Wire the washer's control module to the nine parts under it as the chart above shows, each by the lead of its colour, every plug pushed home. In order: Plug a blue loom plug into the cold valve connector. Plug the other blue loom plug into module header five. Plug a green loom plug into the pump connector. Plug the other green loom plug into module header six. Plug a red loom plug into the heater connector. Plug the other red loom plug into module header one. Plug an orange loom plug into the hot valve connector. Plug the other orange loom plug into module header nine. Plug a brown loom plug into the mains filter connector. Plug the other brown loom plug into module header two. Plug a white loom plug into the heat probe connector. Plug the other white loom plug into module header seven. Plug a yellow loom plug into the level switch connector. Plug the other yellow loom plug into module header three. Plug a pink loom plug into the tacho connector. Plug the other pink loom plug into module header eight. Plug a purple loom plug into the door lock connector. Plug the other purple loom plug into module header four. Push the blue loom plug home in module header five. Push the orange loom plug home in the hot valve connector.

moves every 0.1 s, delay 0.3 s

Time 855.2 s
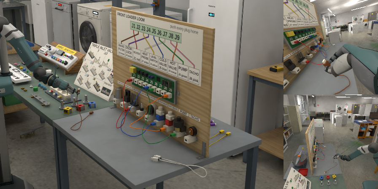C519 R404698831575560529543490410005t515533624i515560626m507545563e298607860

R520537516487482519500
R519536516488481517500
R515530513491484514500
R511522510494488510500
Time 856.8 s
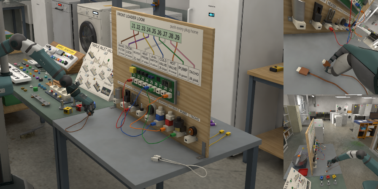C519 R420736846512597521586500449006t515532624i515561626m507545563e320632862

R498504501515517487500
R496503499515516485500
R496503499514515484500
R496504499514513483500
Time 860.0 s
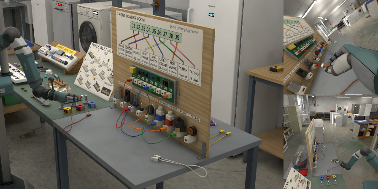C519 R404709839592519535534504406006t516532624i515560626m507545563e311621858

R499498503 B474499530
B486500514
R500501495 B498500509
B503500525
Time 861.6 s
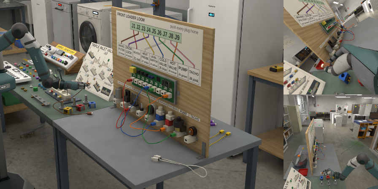C519 R409709900577519561561504421006t516532625i516560626m507545563e315621890

R501500498
R504503486498502502500
R508507472496504503500
R512510457494506505500
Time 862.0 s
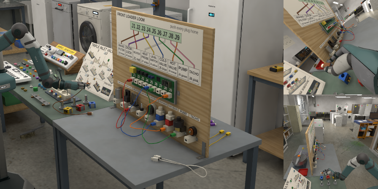C519 R409709900577519561561504421006t516532625i516560626m507545563e315621890

R514513445493508507500
R512514439493508507500t502511497i501490496
R511514438492508508500t502512496i501488495
R513515439493507508500t502514496i501486495
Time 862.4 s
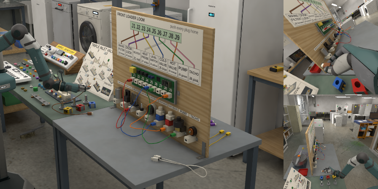C519 R412712888580525555556503417006t516532624i516560626m507545563e315622885

R517516446494506508500t502516495i502485495
R531516475495501506500t502518494i503483494
R546515506497496503500t502519493i503481493
R550514524499495501500
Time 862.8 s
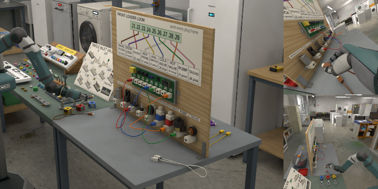C519 R418719863581540542546499411006t516532624i516559626m507545563e317626875

R545511529500495500500
R533506523500496499500t502518494
R520503515500497499500
R510501508
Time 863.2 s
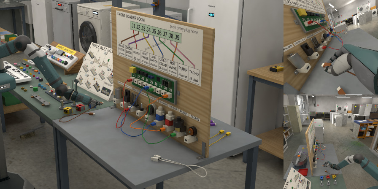C519 R435726861578547543549498413005t516533624i515560626m507545563e323638874

Rt501515495i503483494
R500499501t501510497i502489496
Rt500508498i501491497
hold
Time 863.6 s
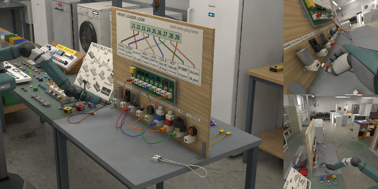C519 R445728867576546546553498415005t516533624i515560626m507545563e327646877

hold
hold
hold
hold
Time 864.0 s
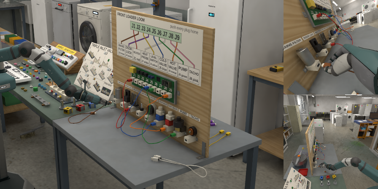C519 R445728868576546546553498415006t516532624i516560626m507545563e327646877

hold
hold
R502499503499499502500
R505498505498498504500
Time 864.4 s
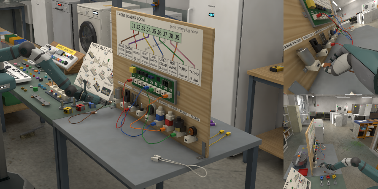C519 R445728868576546546553498415006t516532624i516560626m507545563e327646877

R507498505
R507499504500499501500
R506500504
R505499503501500499500
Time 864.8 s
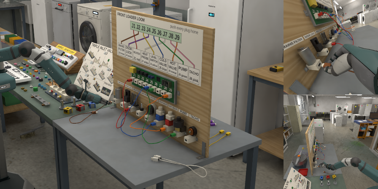C519 R446728869574549546554498416006t516532624i516560626m507545563e327646877

R502499502504501494500
R501499502507503488500t501510497i501490497
R501500502509503485500t502512496i502488496
R501501502510503485500t503514496i503486496
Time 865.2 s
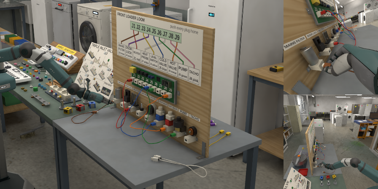C519 R449728871573549547555499416006t516532624i516560626m507545563e327648878

R500502501510502485500t503516495i503485495
R500502501509501485500t503517495i503483494
R501501501505501490500t502518494i502480492
R501499501502500496500
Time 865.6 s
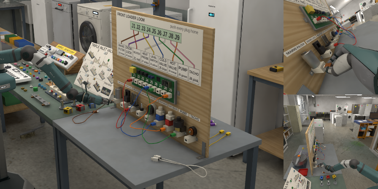C519 R449727871583528549551499414005t515532624i516560626m507545563e329653878

hold
Ri504480492
hold
hold
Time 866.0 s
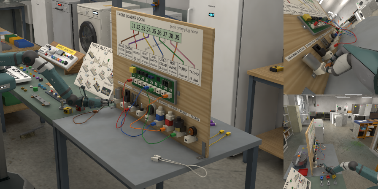C519 R450727871586513549550499413005t514533624i515560626m507545563e330660878

hold
hold
hold
hold
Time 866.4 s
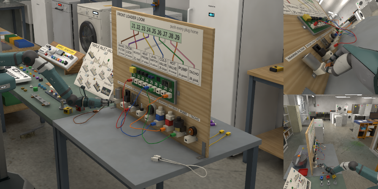C519 R449727871586513549550499413005t513533624i517559626m507545563e330660878

hold
R501498501502500501500t504519494i502479492
R501498501503500502500
R501498501504500502500
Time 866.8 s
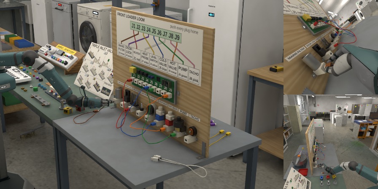C519 R449727871586513549550499413005t513533624i518559626m507545563e330660878

R501498501504500502500i501479491
R501498501504500502500
R501498501503500502500
R502498501502500501500
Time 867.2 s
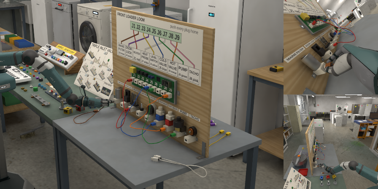C519 R449727871586513549549503413004t513533624i519559626m507545563e330658878

hold
hold
R501498501t506518494i496482492
R500498501t506517495i496483493
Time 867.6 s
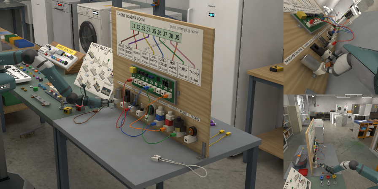C519 R449727871586514549549509413003t511533624i523557626m507545563e330657878

R499498500499500499500t506516496i496484494
R498499499498500498500t507515496i500484494
R498500499497500498500t506513497i501486495
R498500499497500498500t505509498i502490497
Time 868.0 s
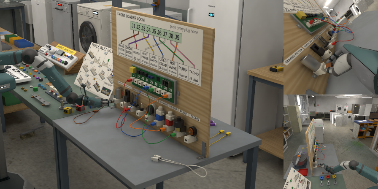C519 R449727871586513549548509413004t510533624i519558626m507545563e330657878

R498500499498500498500t504508498i501491497
R499500499498500498500m500499501
Rm500499502
hold
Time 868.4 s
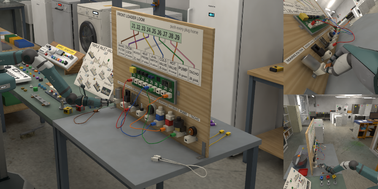C519 R449727871586513549549505413006t512531625i517559626m507545563e330657878

hold
R499500500
hold
R499500499500500501500
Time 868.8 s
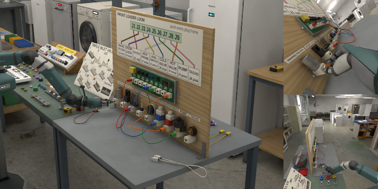C519 R448727871586512549549502413006t514531625i517559626m507544564e330658878

R499500499501500503500
R500499500501500504500
R500499500500500503500
hold
R500500500500500501500
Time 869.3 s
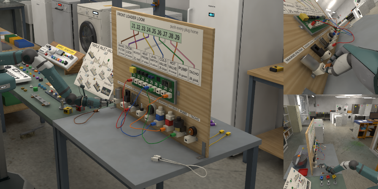C519 R448727870586514549549504413006t514531625i517559626m507544564e330657878

R500500500
hold
hold
Rt502510498i501490497
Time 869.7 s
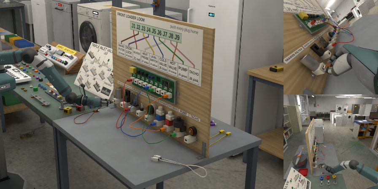C519 R448727870586517549549505413006t514531625i517559626m507544564e329655878

Rm500500499
hold
hold
R488497492500501500500
R475496483500503500500
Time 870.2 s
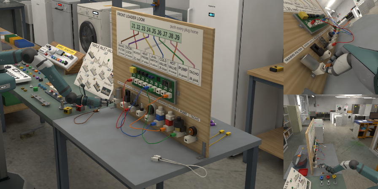C519 R448727870586517549549505413006t514531625i516559626m507544564e329655878

R465497472499505501500t502511497i501489497
R460502465497506503500t502513496i501488496m500501499
R460511461494506507500t502514496i502486495
R464518462491505511500t503516495i503484494
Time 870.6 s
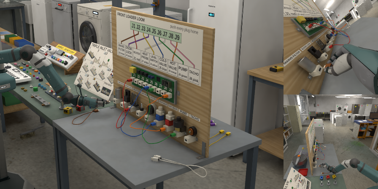C519 R441726865587517546546505411006t514531625i516559626m507544564e328651876

R472518468491503512500t503517495i503483494
R480514477493502509500t503519494i503481493
R488508487497501505500t502516495i502484494
Rt502511497i502489496
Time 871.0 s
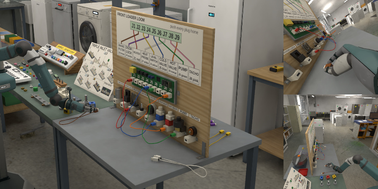C519 R426731851588529538539502408006t514531625i516558626m507545563e324643869

Rt502510498i502490497
hold
R501501499t502509498i501491497
R504510501t502508498i501492498m500499502
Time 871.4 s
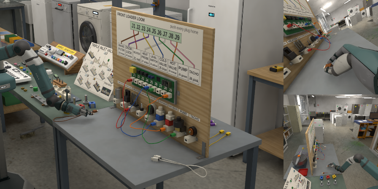C519 R420736845585539535537500407006t513531625i516558626m507545563e322641866

R507519503500499500500t502507498i501493498m500499503
R511520505m500499503
R512516505500499500500t501506499m500500503
R508509503499499500500t501507499
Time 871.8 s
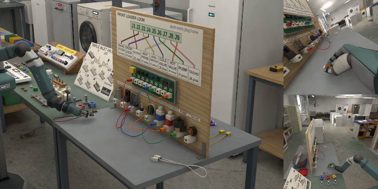C519 R421739845585539535538500407006t514531625i516559626m507545564e323643866

hold
hold
Rm500499501
Rt500504499i500498499m499500502
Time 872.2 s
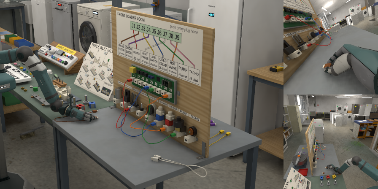C519 R425744847585539536539500408006t515530625i516559626m507544567e326651866

Rt500498499i499505499m499501503
Rt500494499i499510499m500501504
Rt500493499i499510499m500500502
Rt500494500m500500502
Rt500496500m500500502
Rt500499500
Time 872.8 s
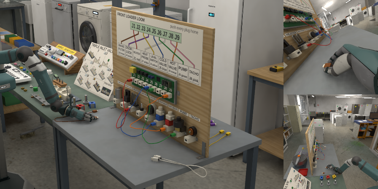C519 R425744847585539536539500408010t515529625i516563625m506545570e326651866

hold
Rm500499501
hold
Rm500499501
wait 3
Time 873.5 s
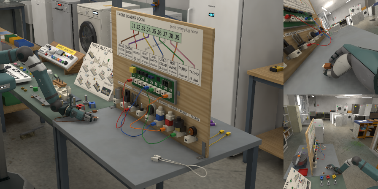C519 R425744847585539536539500408019t515523624i515570625m506544573e326651866

hold
R492488498
R482476496500501500500
R464475494499502501500
R450483493498502503500
R453489494498502503500
R464493497498502502500
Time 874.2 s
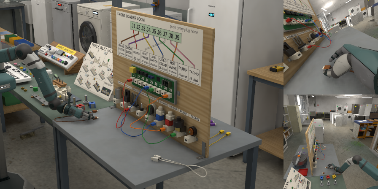C519 R422739846585539535538500408019t515523624i515570625m506543574e324645866

R481496499
R494499500
hold
hold
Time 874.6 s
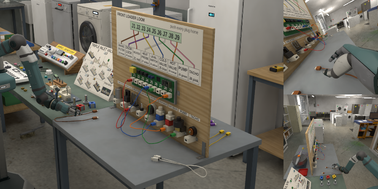C519 R403734843585544531535498406019t515523624i515570625m506543574e317632864

hold
hold
R512503501500499500500
R526507502501498500500
R535510503
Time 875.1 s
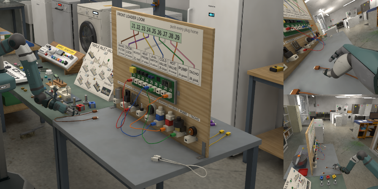C519 R401734843585544531535498406019t515523624i515570625m506543574e317631864

R537512503502498499500
R534514504
R529517505501498500500
R519515504
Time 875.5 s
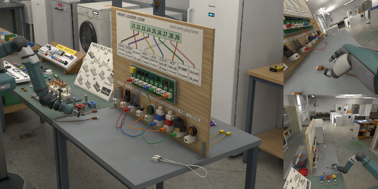C519 R411736844584543533537499407019t515523624i515570625m506543574e320637865

R510511503500499500500
hold
hold
hold
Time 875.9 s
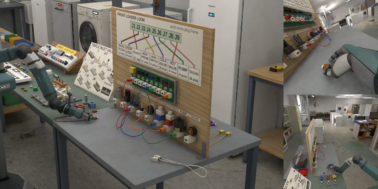C519 R423743846583542536539501408019t515523624i515570625m506543574e325647866

R500500500
Rt500505500i500496500
R500500500
hold
Rt500504500i500496500
